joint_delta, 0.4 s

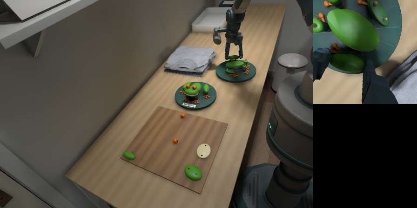R joints 54 49 97 9 32 15, 395 -462 73, 9 2 -100, 97 23 9, 64. Torso joints 268. Base. Camera 302 673 748, 38 -65 -66, -92 -35 -18

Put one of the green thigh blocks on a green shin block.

R501512497501492505495 B500500500
